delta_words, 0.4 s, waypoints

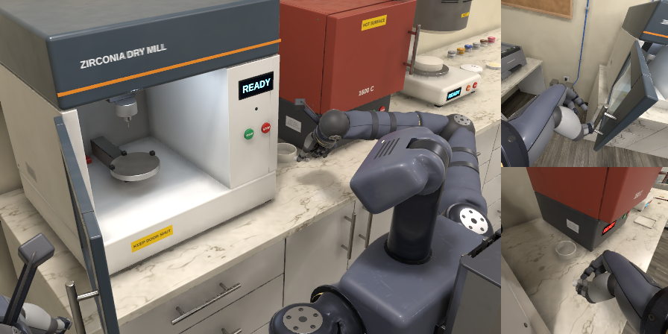R 145 705 1288, -48 86 20, 45 4 89, 3, tips 16 34 124, 16 59 125, 7 45 64, -10 42 57, -22 42 51. L -254 487 468, 29 71 65, 91 0 -41, 15, tips 15 -26 124, 15 -67 125, 6 -44 74, -10 -40 66, -21 -39 60. Camera 1705, 0 50 87, 100 0 0

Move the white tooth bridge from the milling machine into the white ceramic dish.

R left 11 down 16 away 99 tipaway 2 cw 12 tipright 5 close 2t501514495i502487495m500500500r500500499l500500500 L left 1 cw 1 open 1t500500500i500500500m500500499r500500500l500500500
